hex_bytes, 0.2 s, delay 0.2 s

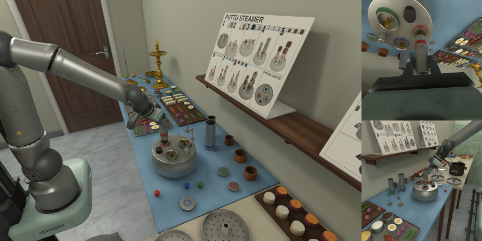R -100 457 723, 36 82 45, -78 0 62, 35. Base. Camera 1510, -2 52 85, 100 4 0

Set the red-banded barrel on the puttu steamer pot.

8487FB860800800800FFF800800800
